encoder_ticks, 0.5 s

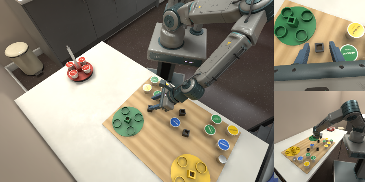R joints -59 58 -58 114 13 37 92, 506 -24 88, 1 -64 -77, -100 -2 0, 48. Torso joints 483. Base. Camera 862 5 743, -52 -16 -84, -26 97 -3
1380,2712,1383,3350,2195,2468,3089,48,483,0,0,2048

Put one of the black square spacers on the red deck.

1368,2714,1384,3345,2193,2472,3093,45,483,0,0,2048
